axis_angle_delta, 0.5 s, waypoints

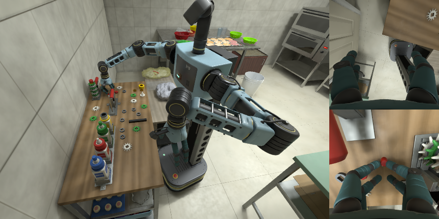R 498 -497 888, 0 0 -100, 95 -32 0, 11, tips 19 -15 130, 19 11 128, -19 14 129, -19 -13 129. L 362 340 1140, 0 0 -100, 0 -100 0, 112, tips 19 66 131, 19 -66 131, -19 -66 131, -19 66 131. Base. Camera 555 617 1628, -35 -66 -66, -90 43 5

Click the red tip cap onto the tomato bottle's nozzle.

right position: 0.0 0.0 -0.9; rotation: -0.74 -0.42 0.52 0.1; gripper: 2.8; thumb: 0.0 -0.4 0.1; index: 0.0 1.4 0.4; middle: 0.0 0.6 0.2; ring: 0.0 -0.6 0.2
left position: 0.0 0.1 0.0
base: 0.0 0.0 0.0
